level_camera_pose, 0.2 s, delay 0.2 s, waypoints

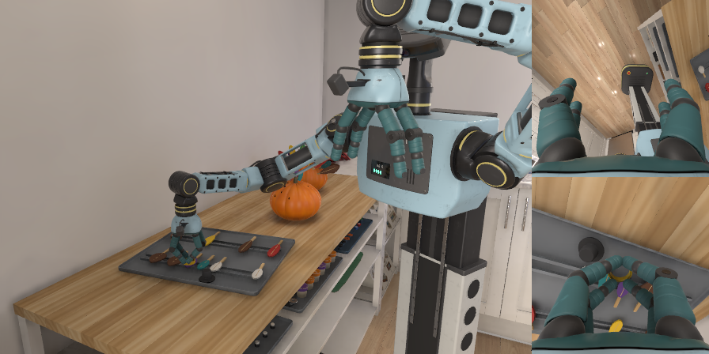R -231 519 1087, -1 100 0, -100 -1 1, 0, tips 20 -4 127, 19 9 129, -19 11 129, -19 -13 130. L 163 129 605, 0 100 0, -53 0 85, 112, tips 19 66 131, 19 -66 131, -19 -66 131, -19 66 131. Base. Camera 587, 0 25 97, 100 1 0
R442630522499600500400499501000t500500500i500500500m500500500r500500500 L541532401500600500447500585112t500500500i500500500m500500500r500500500 B500500500

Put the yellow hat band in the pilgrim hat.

R454630517500600500414500448000t498511494i500475485m500475485r500526485 B500500501
